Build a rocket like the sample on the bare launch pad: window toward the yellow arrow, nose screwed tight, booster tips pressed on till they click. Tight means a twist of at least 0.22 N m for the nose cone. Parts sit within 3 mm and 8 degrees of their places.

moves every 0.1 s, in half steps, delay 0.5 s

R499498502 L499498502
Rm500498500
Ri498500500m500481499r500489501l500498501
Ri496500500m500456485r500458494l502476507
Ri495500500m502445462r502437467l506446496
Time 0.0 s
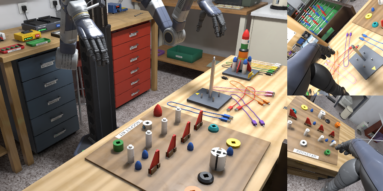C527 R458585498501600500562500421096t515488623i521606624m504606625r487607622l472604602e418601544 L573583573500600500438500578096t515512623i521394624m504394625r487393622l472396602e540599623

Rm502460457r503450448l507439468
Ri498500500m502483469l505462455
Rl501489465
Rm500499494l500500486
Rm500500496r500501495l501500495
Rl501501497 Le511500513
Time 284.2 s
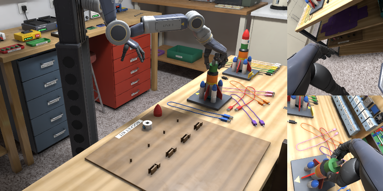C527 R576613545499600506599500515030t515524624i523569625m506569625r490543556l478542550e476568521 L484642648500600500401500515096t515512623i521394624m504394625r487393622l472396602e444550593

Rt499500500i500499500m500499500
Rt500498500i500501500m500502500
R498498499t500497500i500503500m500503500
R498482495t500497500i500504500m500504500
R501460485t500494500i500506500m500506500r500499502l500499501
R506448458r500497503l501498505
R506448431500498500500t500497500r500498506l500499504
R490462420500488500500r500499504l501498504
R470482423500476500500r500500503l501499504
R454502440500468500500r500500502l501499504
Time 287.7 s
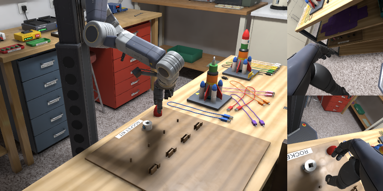C527 R512630487496600500495500600046t515516625i524577625m506577625r490540566l479539559e461566504 L484642648500600500401500515096t515512623i521394624m504394625r487393622l472396602e444551593

hold
R499498502
hold
hold
R497518510500498500500
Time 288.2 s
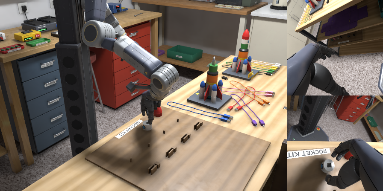C527 R504639484495600500477499597046t515516625i524577625m506577625r490540566l479539559e461565503 L484642648500600500401500515096t515512623i521394624m504394625r487393622l472396602e444551593

R496538516500494500500
R497542514
R499534506498498499500
R499518502
hold
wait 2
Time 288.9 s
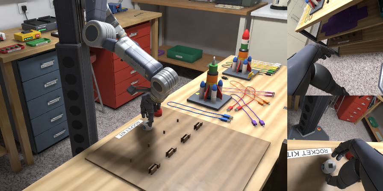C527 R503644486495600499476499597046t515516625i524577625m506577625r490540566l479539559e462565504 L484642648500600500401500515096t515512623i521394624m504394625r487393622l472396602e444551593

hold
hold
Rt500505500i500496500m500496500
Rt500512500i500488500m500488500
Rt500512500i500488500m500488500
Rt500505499i500498499m500498499
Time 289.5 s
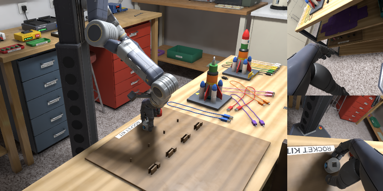C527 R503648486495600499475500597046t515516625i524577625m506577625r490540566l479539559e463565503 L484642648500600500401500515096t515512623i521394624m504394625r487393622l472396602e444551593

Rt501509498i499499499m500499499r500501498l501501498
Rt501511497i499498499m500498498r500500497
Ri499494499m500495499r500500497l501500497
R499496502r500500497l500500498
R499476502r500500497l500500498e488500498
R502452505500502500500r500500497l500500498
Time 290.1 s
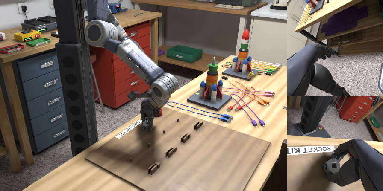C527 R503648486495600499475500597031t515523625i524570625m506569625r490540566l479539559e463565503 L484642648500600500401500515096t515512623i521394624m504394625r487393622l472396602e444551593

R520434517500512500500
R541426530500524500500r500501497l500501498
R557436541500532500500
R566450546500536500500r500501498l500501498
R570456548500538500500
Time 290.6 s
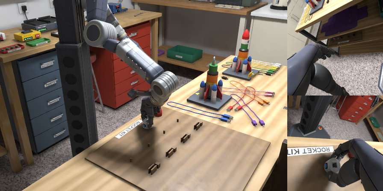C527 R504645486495600499475500597030t515525624i524570625m506569625r490540561l479540556e462565503 L484641648500600500401500515096t515512623i521394624m504394625r487393622l472396602e444550593

R571456546500538500500r500501498l500501498
R568456547500538500500
R568456547501540498500
R568456547501540498500r499501499
R568456547501538498500
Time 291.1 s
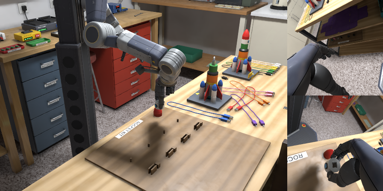C527 R519627497495600500504500600030t515525624i524570625m506569625r490541557l478541552e461567509 L484642648500600500401500515096t515512623i521394624m504394625r487393622l472396602e444550593

R568456547500538500500
R568456547500538500500
R568456547499540497500
R566456546499540497500
R566456546500538500500
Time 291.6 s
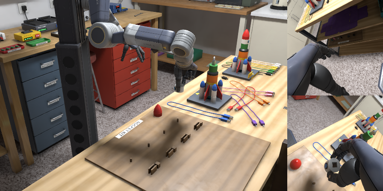C527 R537617507495600502536500593030t515525624i524570625m506569625r490542556l478542551e464568511 L484642648500600500401500515096t515512623i521394624m504394625r487393622l472396602e444550593

R566456546500538500500e529492492
R568456547501538498500e531490492
R568456547499540497500
R565458548498538499500
R559464547500536500500
